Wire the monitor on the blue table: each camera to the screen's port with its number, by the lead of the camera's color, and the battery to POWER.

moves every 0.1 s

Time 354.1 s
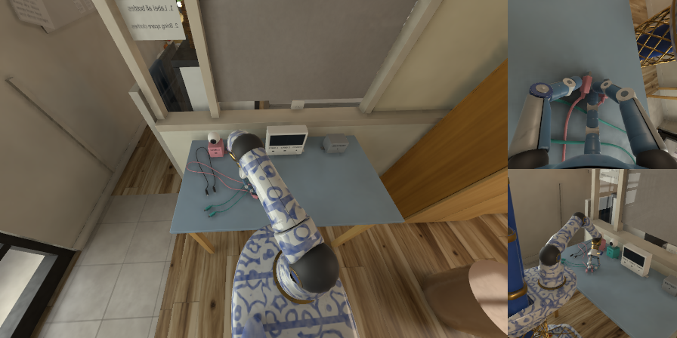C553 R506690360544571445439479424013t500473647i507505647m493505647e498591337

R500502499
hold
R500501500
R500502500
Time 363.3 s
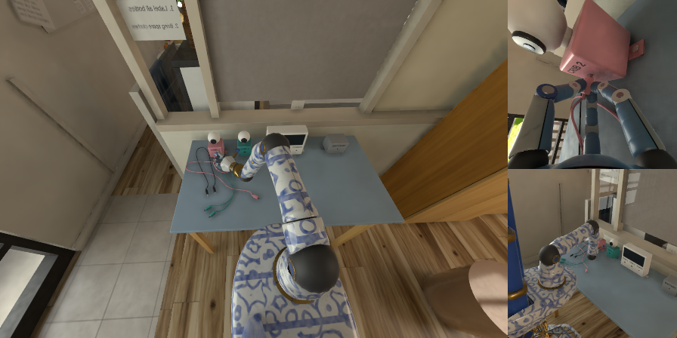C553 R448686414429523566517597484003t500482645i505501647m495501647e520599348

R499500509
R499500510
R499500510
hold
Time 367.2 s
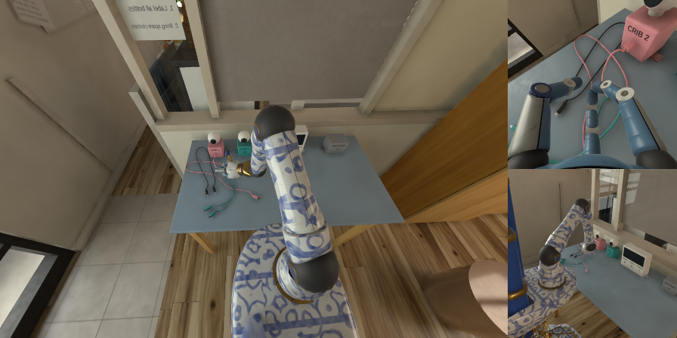C553 R460675381426556537566551555012t500474646i508504647m493504647e515564331

R501499478512476485500
R501499479512475486500
R501499479512474488500
R501500478511473490500
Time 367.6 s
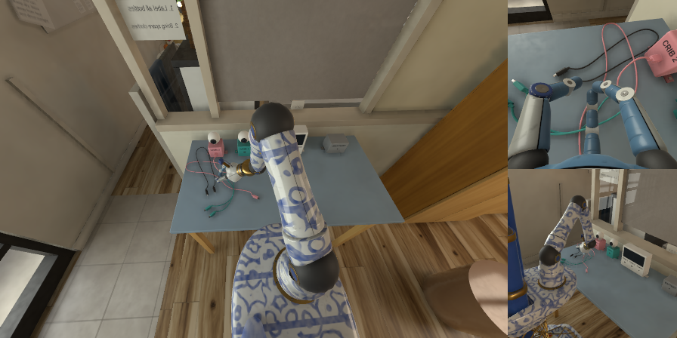C553 R460675371427565521547526584012t500474646i508504647m493504647e513560327

R500499478511473491500
R501499478511473492500
R501500478511473494500
R500500477511472496500e494498495
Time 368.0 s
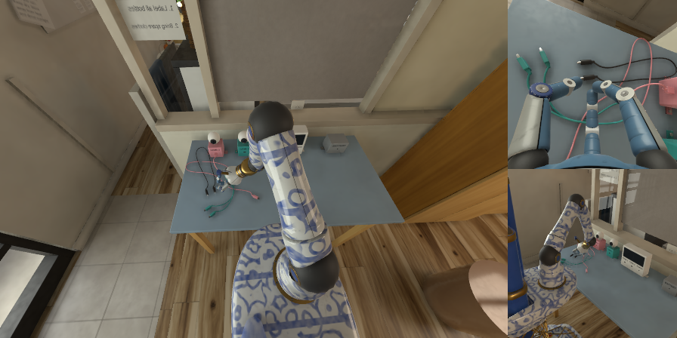C553 R461675361429571504512506599012t500474646i508504647m493504647e511558324

R500499476510471497500e493499496
R501500474510471498500
R501502473510472500500
R501504471509472502500
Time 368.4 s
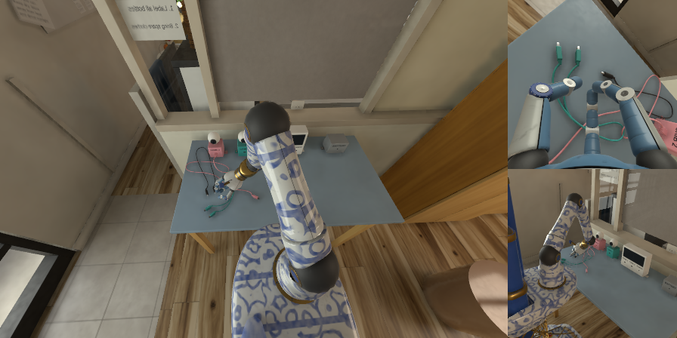C553 R461676349433573486470490595012t500474646i508504647m493504647e510557323

R501506470508472503500
R501509470507476503500
R501510474505483503500
R501508482502491502500
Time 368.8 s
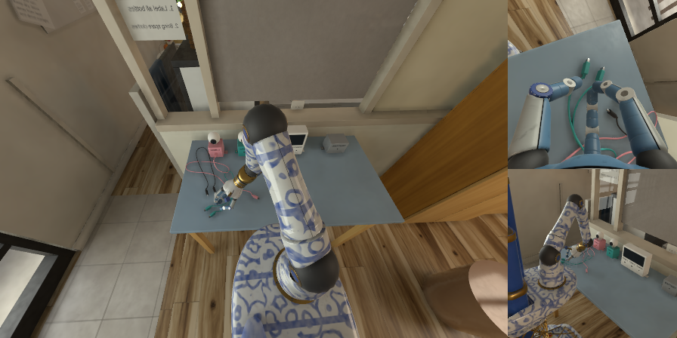C553 R462680336436572473443479579012t500474646i508504647m493504647e509559324

R500505490
hold
R500501499500500500500
hold
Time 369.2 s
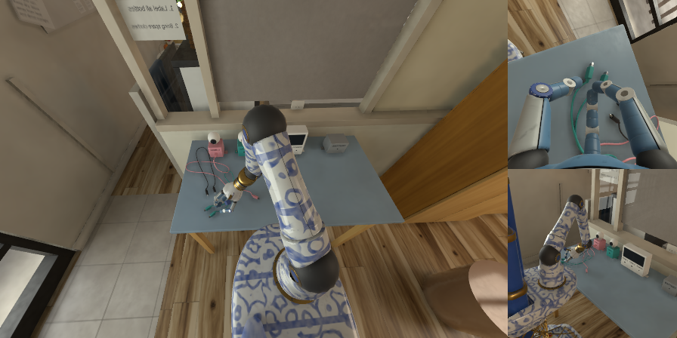C553 R462681335436571472442479579012t500474646i508504647m493504647e508560325

hold
hold
R496502500
R490505499
R485510498e488509501
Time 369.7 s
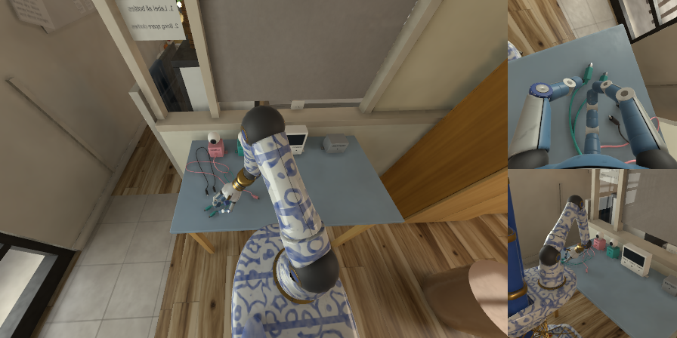C553 R460682335436571472442479579012t500474646i508504647m493504647e507561325

R483513497
R485515496
R489515495
R494511496
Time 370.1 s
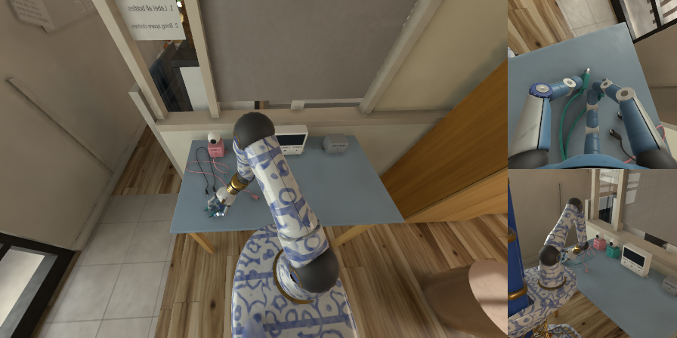C553 R453688333436571471442480579012t500474646i508504647m493504647e502566327

R497506498
R499503499
hold
hold
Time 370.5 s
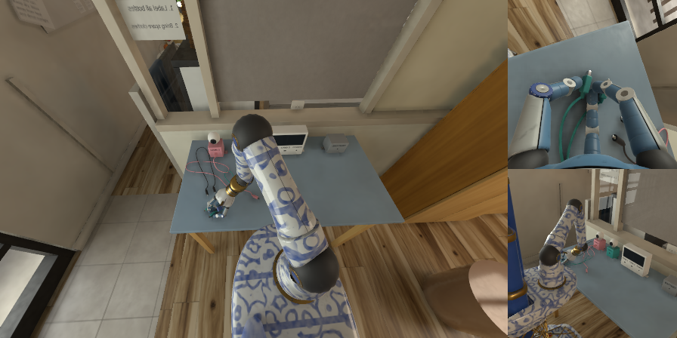C553 R453690332436571472442479579012t500474646i508504647m493504647e502568328

hold
hold
hold
R500501500
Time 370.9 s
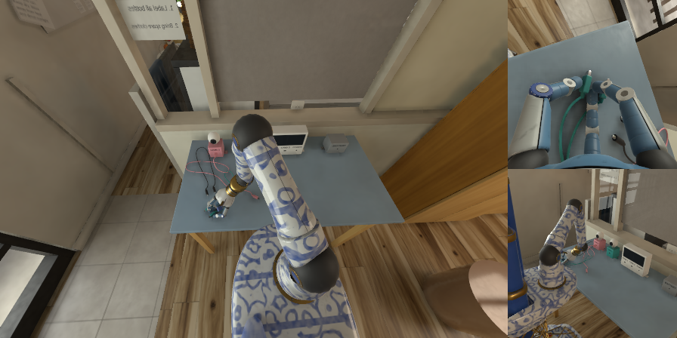C553 R453690332436571472442479579012t500474646i508504647m493504647e502568328

hold
R500500500
Rt500499501
hold
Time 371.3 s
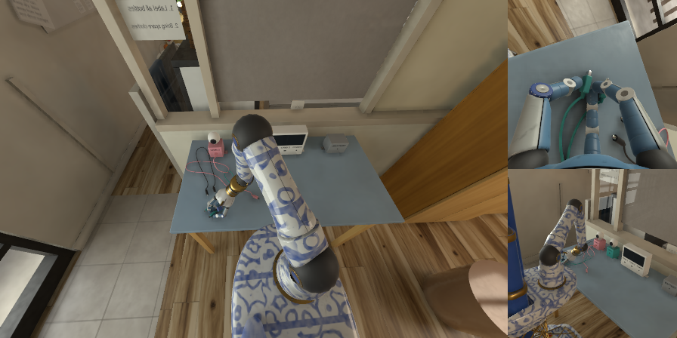C553 R453690332436571472442479579012t500474646i508504647m493504647e502568328

hold
Rt500499500
Rt500499499
Rt500500499i499500500
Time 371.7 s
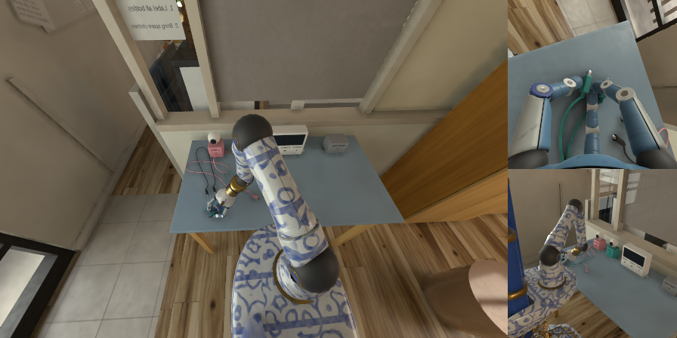C553 R453690332436571472442479579012t500474646i508504647m493504647e502568328

Rt500505500i495498500m505497500
Rt500504501
R500501500i494497499m505497499
Rt500505500i493497498m506497498
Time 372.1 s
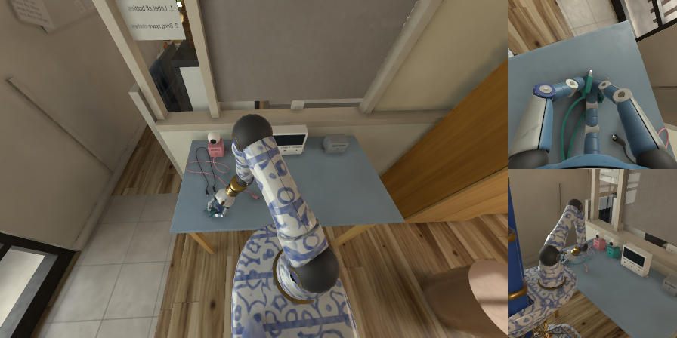C553 R453690332436571472442479579008t500478647i507503648m494503648e502568328

Rt500507498i488494493m512494493
Rt500518492i475486481m526486481
R500498500t500528484i464480466m537480466
R500493500t500529483i462480463m538480463
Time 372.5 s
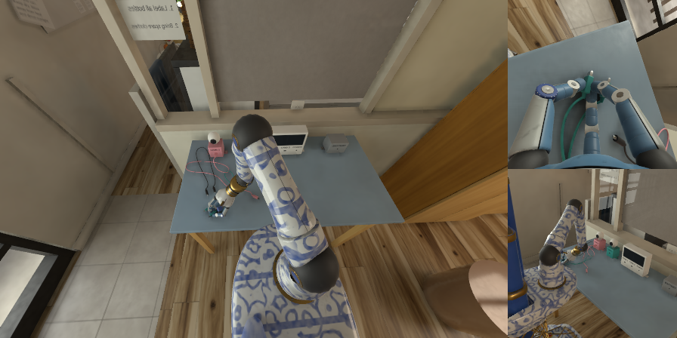C553 R453690332436571472442479579004t500480646i505501648m495501648e502568328

R503484506499505499500t500523488i468484473m532484473
R509473515496511498500t500520489i471486476m529485476
R515474523493518497500
R518486530491524497500t500522488i469485474m531484474
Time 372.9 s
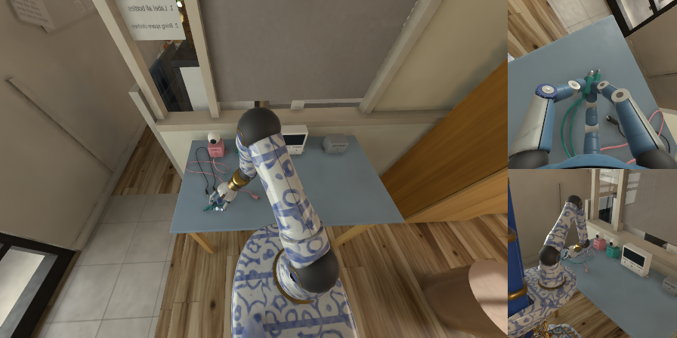C553 R456681338434572478455485588003t500481646i505501648m495501648e506560324

R519495532490528497500t500520490i471485477m529485476
R518498529490529499500t500523488i468484473m532483472
R517499527489529500500t500525485i465482468m535482467
R516500526489529502500t500528483i463481463m537480463
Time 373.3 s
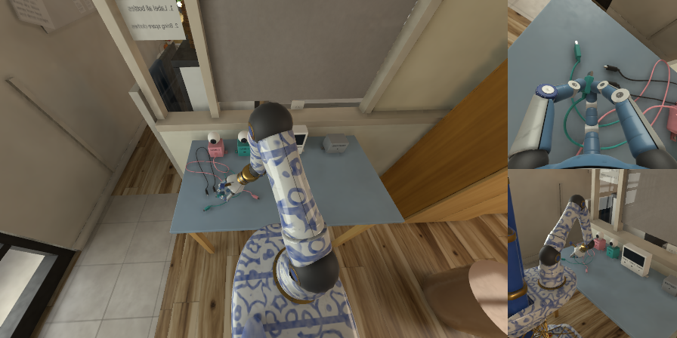C553 R464680352430571495495502600003t500481646i505501648m495501648e512559326

R515500525489529504500e509502506
R515499523489528505500
R514499522488527506500i463481464
R514500522488527508500
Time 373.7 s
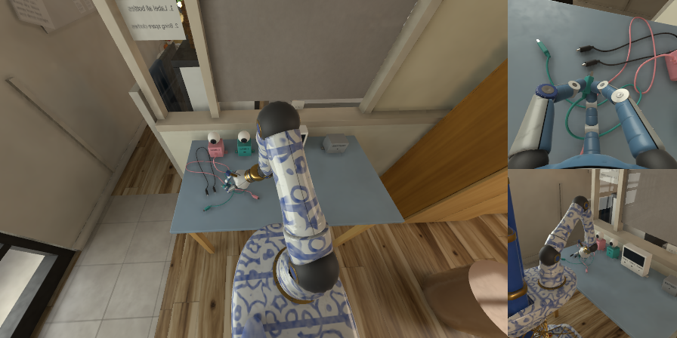C553 R470679363427567513536521591003t500481646i505501648m496501648e517560329

R514500522488526510500
R514500522488526511500
R514500523488525513500
R513500523487525514500
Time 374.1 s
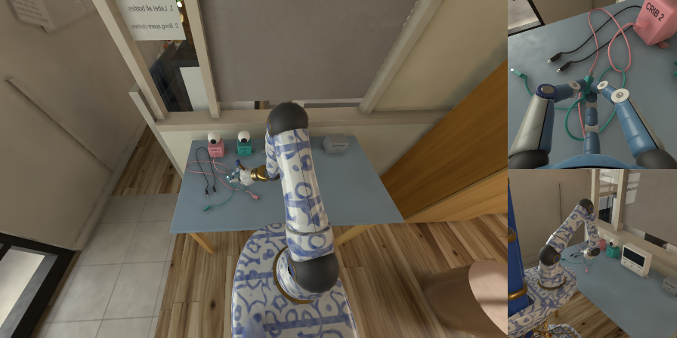C553 R476679373425559530561545565003t500481646i505501648m496501648e523564334

R514500523487524515500
R514500522488522517500
R515500524488521518500
R515500524487520519500
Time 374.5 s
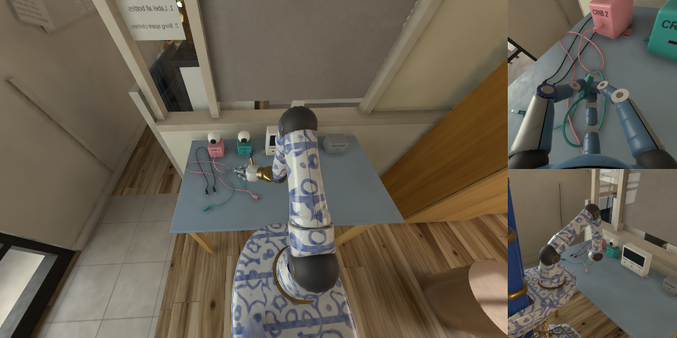C553 R482679384425548545564570532003t500481646i505501648m496501648e532570338

R515500525487519520500
R516501527487518522500
R514505530488517523500
R513509534488516523500
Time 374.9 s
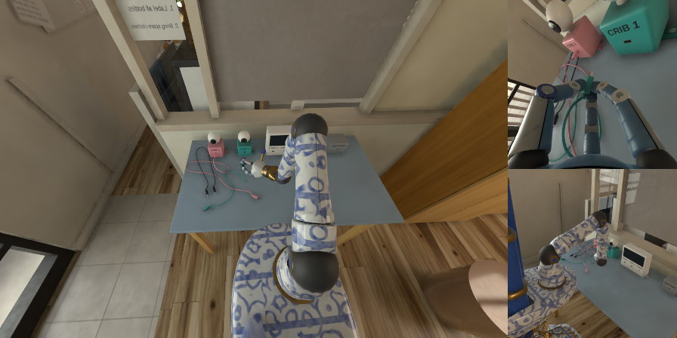C553 R488680396425534557541591500003t500481646i505501648m496501648e542579344

R510513533489513521500
R505517529492509516500
R502515521496506510500
R500509511
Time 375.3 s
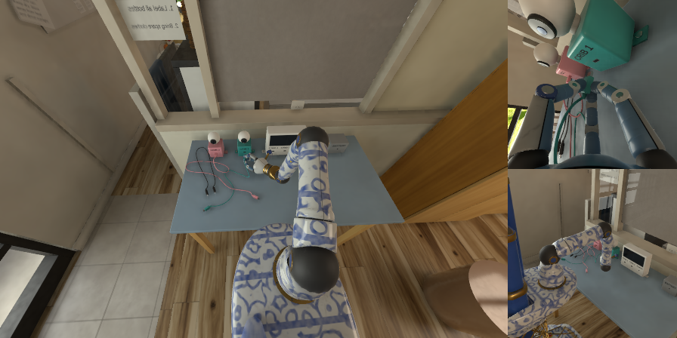C553 R491686409427523564517597484003t500481646i505501648m496501648e548593347

R499503504
R499502501500500500500t500522488i469484473m532483472
Rt500519490i471485476m529485476
hold
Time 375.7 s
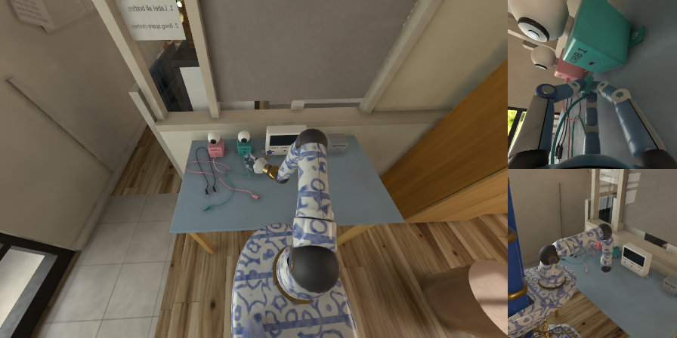C553 R491687410427523565516597484003t500481646i505501648m495501648e548595348

R500499500t500520490
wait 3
R500499501
R498499503501501499500
R498499505
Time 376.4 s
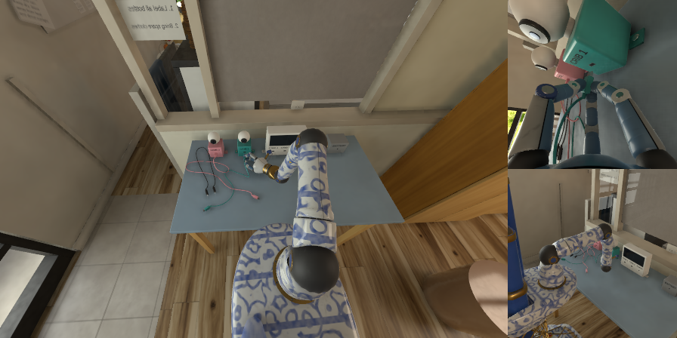C553 R491686411428523565516597484003t500481646i505501648m495501648e548595348

R498500505500501499500
R499500505500501499500
R499499505
R499499504
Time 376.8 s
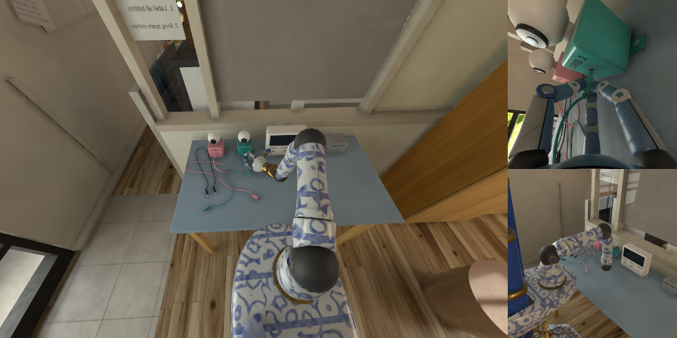C553 R490686413429523566517597484003t500481646i505501648m495501648e547595348

R500500504
R500500505
R500500506
R500500506t500523488i468484472m532483472
